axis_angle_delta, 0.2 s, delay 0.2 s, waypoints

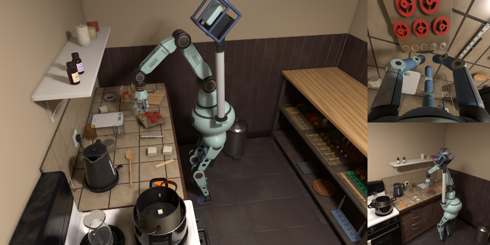R 453 107 1048, 1 -1 -100, 22 98 -1, 19, tips 0 -17 147, 15 9 147, -16 9 147. Base. Camera 328 1704 2034, -8 -81 -57, -99 11 -2

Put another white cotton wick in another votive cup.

position: -0.4 1.4 -0.8; rotation: 0.40 0.13 0.91 1.0; gripper: 1.9; thumb: 0.0 0.0 -0.1; index: 0.0 0.0 0.0; middle: 0.0 0.1 0.0
base: 0.0 0.0 0.0
